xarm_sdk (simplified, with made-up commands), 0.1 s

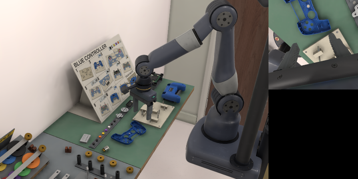R 372 159 85, -1 -2 -100, 94 -34 0, 67. Base. Camera -60 1180 858, 36 -78 -51, -90 -44 4
arm.set_servo_cartesian([371.6, 159.1, 85.2, -179.8, 1.0, 70.0])
arm.set_gripper_position(518)
base.move(0.0, 0.0, 0.0)

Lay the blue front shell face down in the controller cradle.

arm.set_servo_cartesian([381.5, 198.5, 66.2, -179.7, 0.6, 76.2])
base.move(-0.1, 0.2, 0.0)
